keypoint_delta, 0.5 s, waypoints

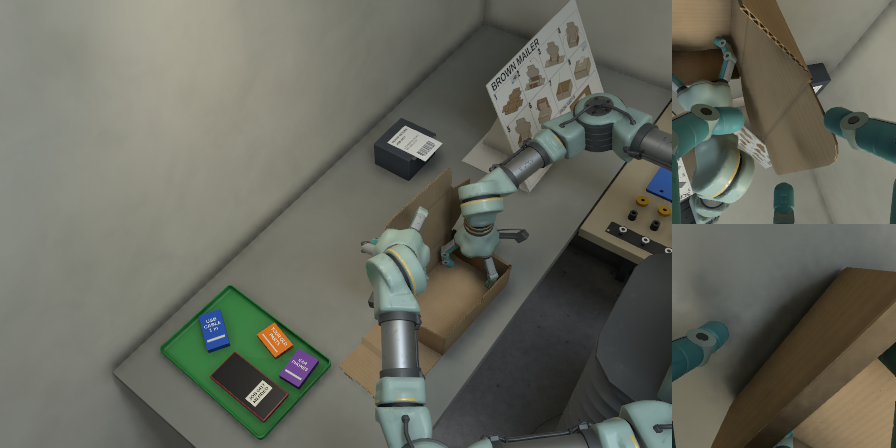R 217 1189 838, 5 100 6, -60 8 -80, 91, tips 0 -54 147, 48 26 146, -46 25 146. L 53 943 723, 11 64 76, -99 6 10, 75, tips 0 41 144, 36 -21 144, -46 -27 146. Base. Camera 1208, -6 77 63, 100 8 0

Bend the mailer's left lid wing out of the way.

R500511498506497508501503501t500500500i497505502m497506502 L500501502507500500494501501t500501500i501500500m511506497
